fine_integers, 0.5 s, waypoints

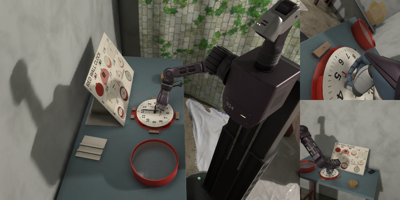R 124 -413 32, 15 -14 -98, 70 71 0, 0, tips 14 32 90, 16 46 92, 5 37 57, -8 35 51, -18 34 46. Base. Camera 756 319 1092, -42 -56 -72, -81 59 1
12387,-41339,3246,11165,27313,-1094,0,1414,3236,9039,1570,4632,9211,540,3723,5732,-798,3468,5137,-1811,3388,4616,0,0,0

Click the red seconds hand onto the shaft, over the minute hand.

10114,-42414,3247,13305,26636,-1724,25,1532,3484,8841,1600,4424,9114,539,3671,5773,-801,3480,5142,-1798,3390,4603,-2,-3,1
